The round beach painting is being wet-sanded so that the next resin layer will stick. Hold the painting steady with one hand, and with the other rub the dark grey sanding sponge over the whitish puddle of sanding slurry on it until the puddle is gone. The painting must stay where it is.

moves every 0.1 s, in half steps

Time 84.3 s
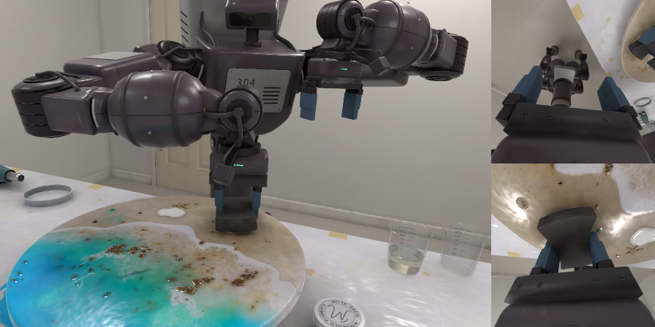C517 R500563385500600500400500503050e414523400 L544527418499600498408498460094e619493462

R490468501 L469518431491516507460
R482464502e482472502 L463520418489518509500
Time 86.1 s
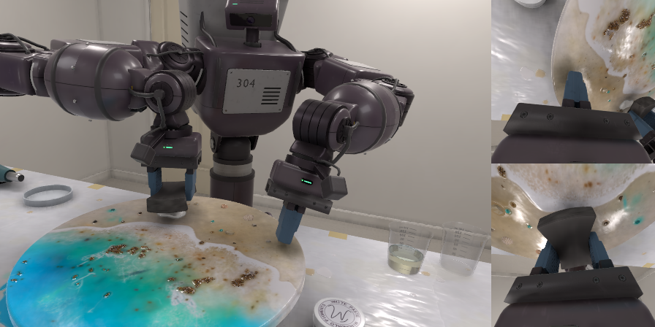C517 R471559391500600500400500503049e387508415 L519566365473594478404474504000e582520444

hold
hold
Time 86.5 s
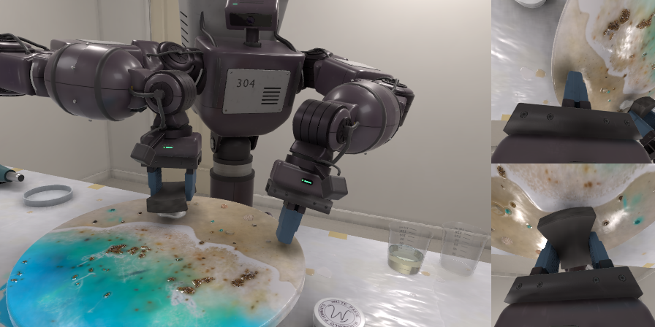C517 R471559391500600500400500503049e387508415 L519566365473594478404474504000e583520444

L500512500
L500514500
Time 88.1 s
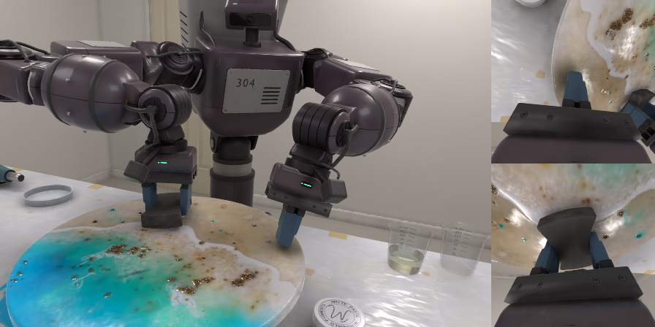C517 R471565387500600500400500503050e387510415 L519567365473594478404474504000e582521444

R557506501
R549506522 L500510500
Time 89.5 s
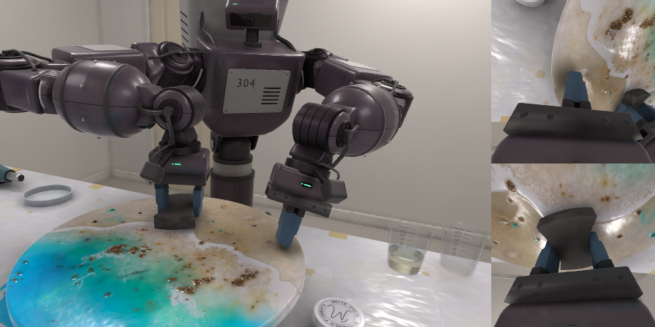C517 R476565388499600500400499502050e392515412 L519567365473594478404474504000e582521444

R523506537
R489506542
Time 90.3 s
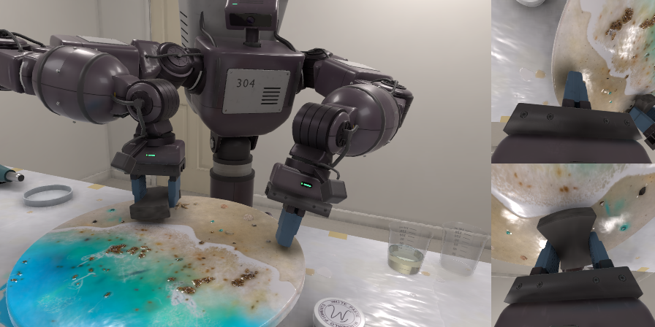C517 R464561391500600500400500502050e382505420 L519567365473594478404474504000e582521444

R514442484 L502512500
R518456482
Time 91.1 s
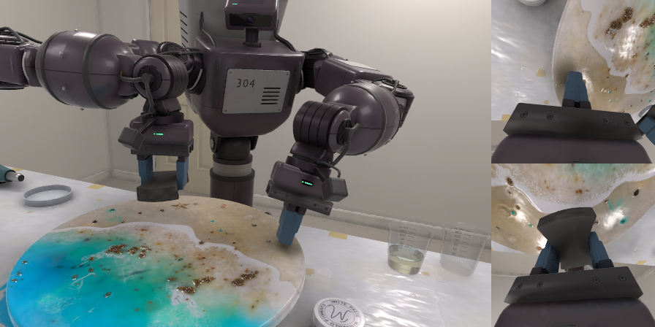C517 R469553388500600500400500502049e386505417 L519565365473594479404474504000e583521444

R563502492 L528444511
R574504492 L541434519500500500540
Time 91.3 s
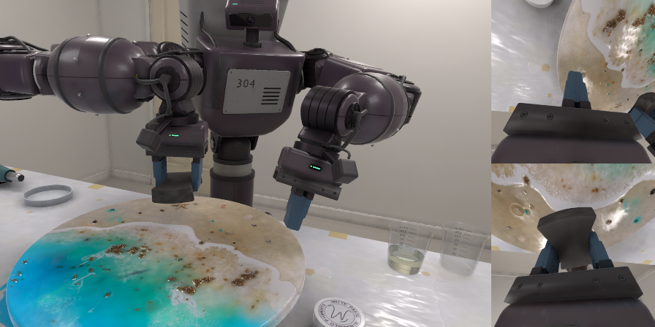C517 R476553387500600500400500502049e391509413 L523558367473594478404474504000e586519445

R580510494 L553436523500500500540e559464517
R580516492 L562448526500500500540
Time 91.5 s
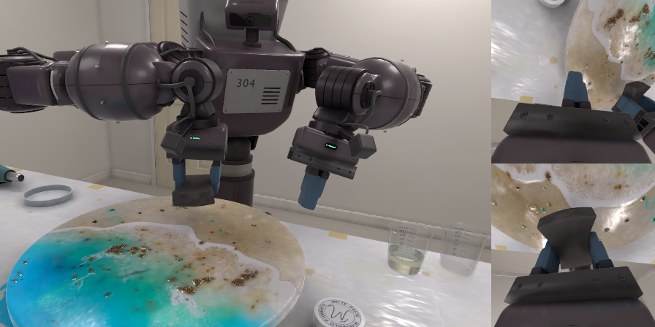C517 R485554387500600500400500502049e398514408 L529552369474594478404474504000e593515446

R576524492 L568458529500500500540
R570530495 L571466531502500500540
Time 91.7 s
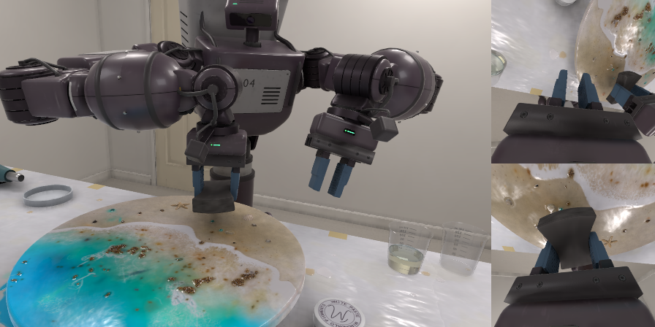C517 R493557386500600500400500502049e406518404 L536547373474594478404474504029e600512449

R556536495 L564474528502500500540
R538536495 L556482525502500500540
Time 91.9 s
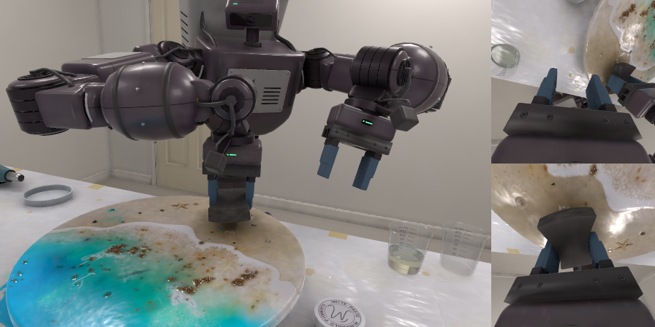C517 R498560385500600500400500502049e412522401 L543544376474594478404474504058e606511453

R520530497 L543490521500500500540
R510520501 L530494514500500500529
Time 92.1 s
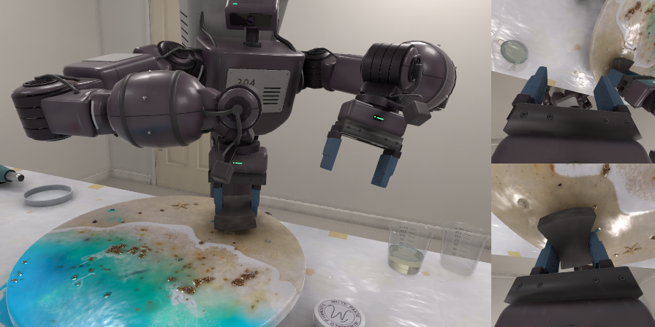C517 R500563385500600500400500502049e414524401 L547543378474594478404474504087e611511455

R504512499 L515498506
hold
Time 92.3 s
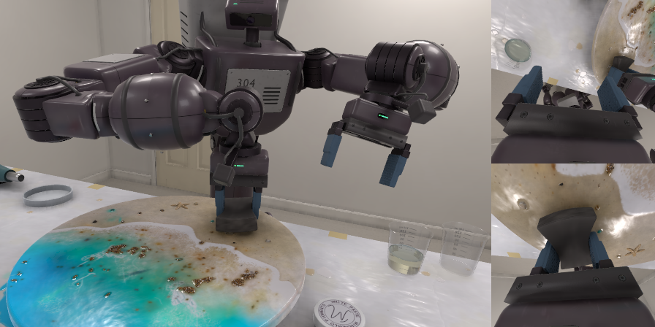C517 R500564385500600499400500502049e415525401 L548543378474594478404474504094e612511456

hold
hold
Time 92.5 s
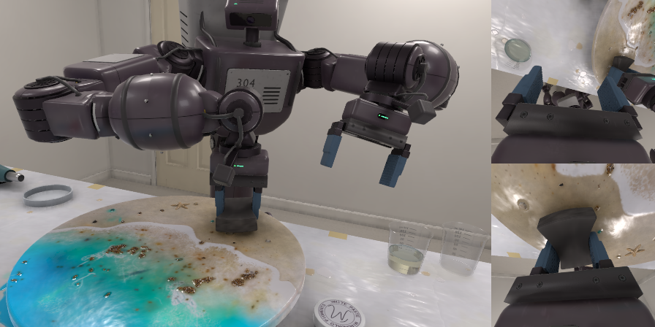C517 R500564385500600499400500502049e415525401 L548543378474594478404474504094e612511456

R500502500 L500502500
hold
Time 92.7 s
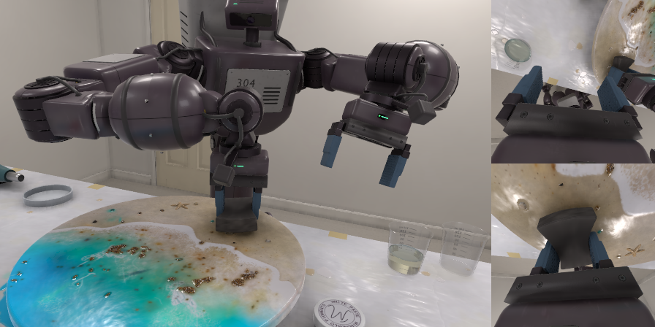C517 R500564385500600500400500502050e415525401 L548543378474594478404474504094e612511456

R500502500502500500526
hold
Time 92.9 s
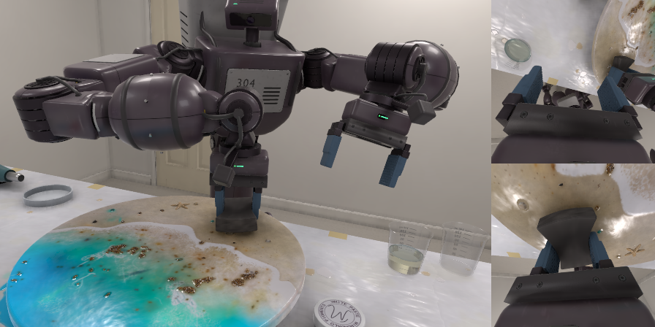C517 R500564385500600500400500502049e415525401 L548543378474594478404474504094e612511456

hold
hold
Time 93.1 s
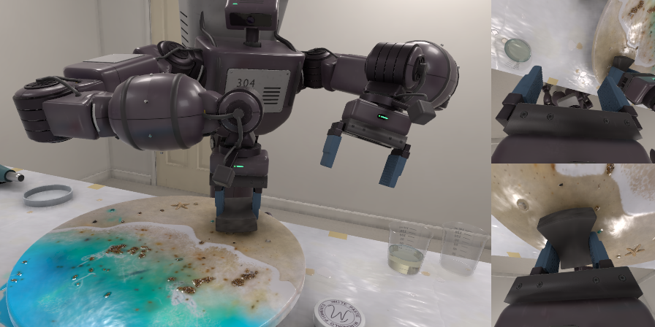C517 R500564385500600500400500502057e415525401 L548543378474594478404474504094e612511456

hold
R500502500
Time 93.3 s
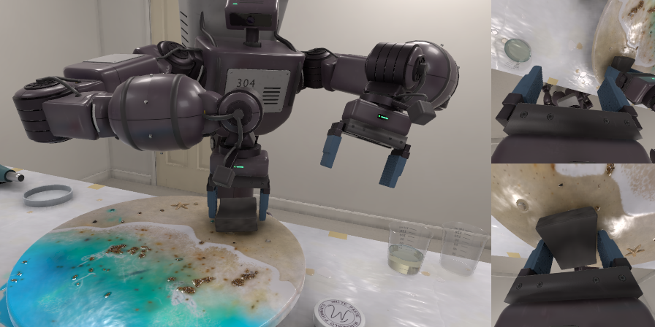C517 R500564385500600500400500502075e415525401 L548543378474594478404474504094e612511456

hold
hold
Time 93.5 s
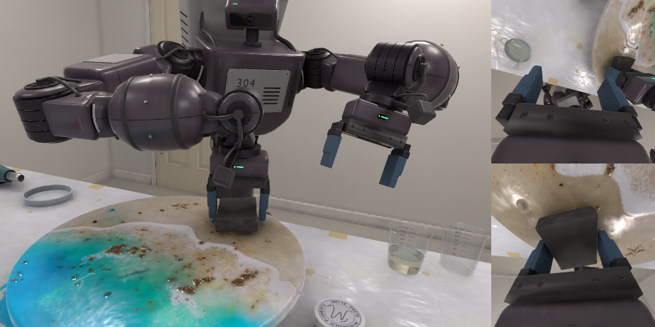C517 R500564385500600500400500502076e415525401 L548543378474594478404474504094e612511456

R500488500500500500518
R500464500
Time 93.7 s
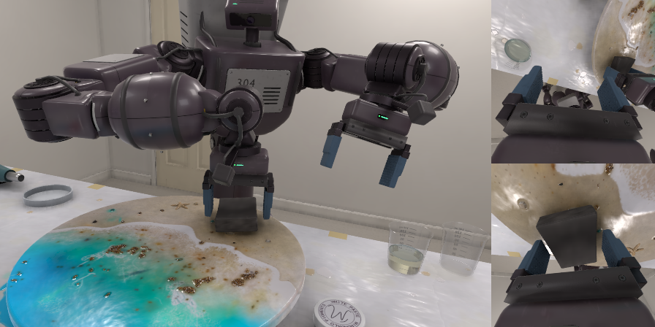C517 R500562385500600500400500502094e415525401 L548543378474594478404474504094e612511456

R502436500
R502416498e505454489
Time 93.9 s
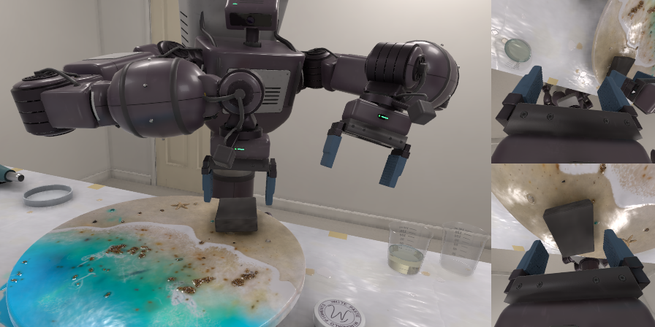C517 R500554385500600500400500502094e415522400 L548543378474594478404474504094e612511456

R500412498
R500424500
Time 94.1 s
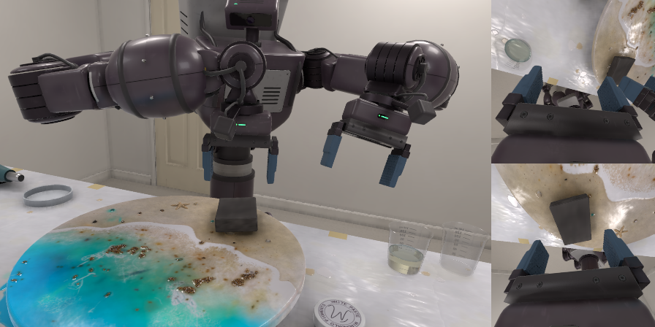C517 R500545385500600500400500502094e415517399 L548543378474594478404474504094e612511456

R500450500e503464496
R500478498e500474498
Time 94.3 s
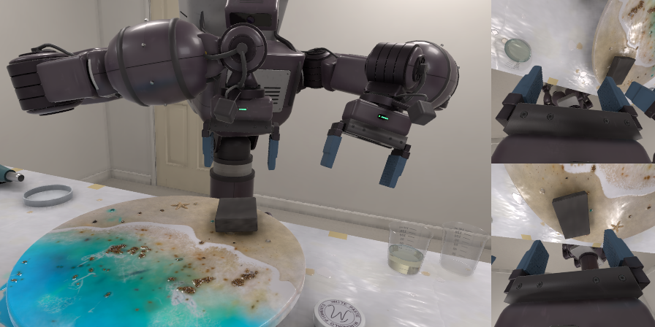C517 R500540385500600500400500502094e416513398 L548543378474594478404474504094e612511456

R500494500
hold
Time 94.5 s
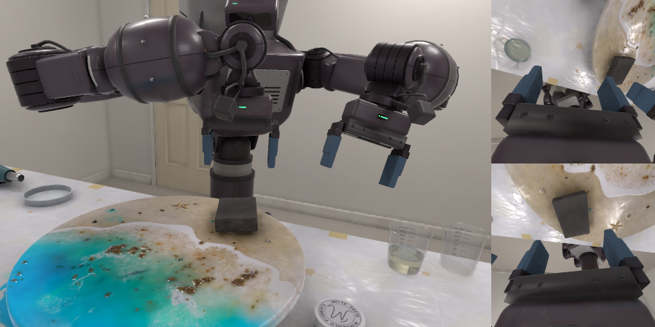C517 R500540385500600500400500502094e416512398 L548543378474594478404474504094e612511456

hold
hold
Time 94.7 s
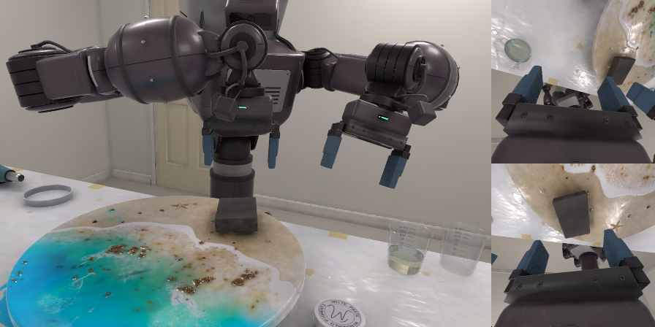C517 R500540385500600500400500502094e416512398 L548543378474594478404474504094e612511456

hold
hold
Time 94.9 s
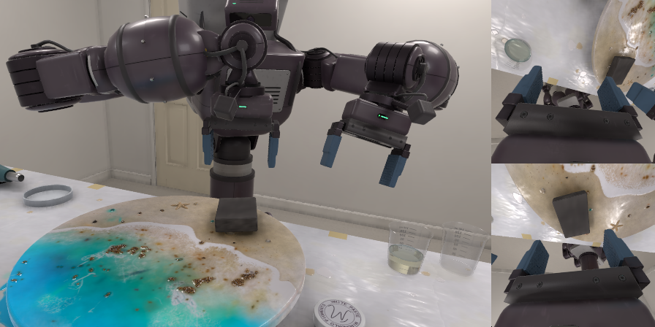C517 R500540385500600500400500502094e416512398 L548543378474594478404474504094e612511456

hold
hold
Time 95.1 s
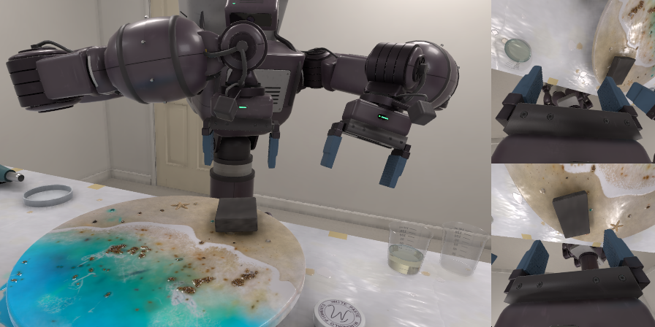C517 R500540385500600500400500502094e416512398 L548543378474594478404474504094e612511456

L500500500
hold
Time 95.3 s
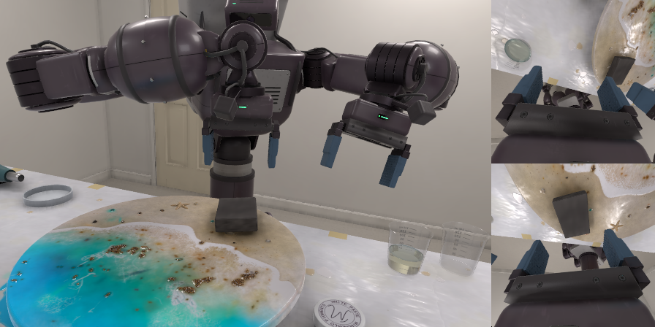C517 R500540385500600500400500502094e416512398 L548543378474594478404474504094e612511456

hold
hold
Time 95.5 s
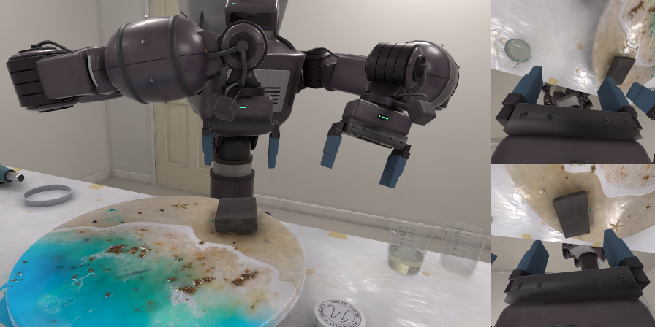C517 R500540385500600500400500502094e416512398 L548543378474594478404474504094e612511456

hold
hold
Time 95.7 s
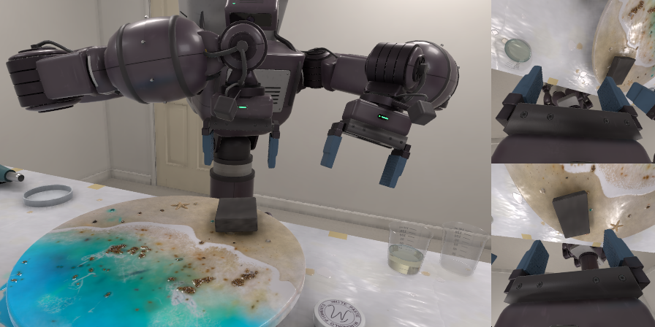C517 R500540385500600500400500502094e416512398 L548543378474594478404474504094e612511456

done
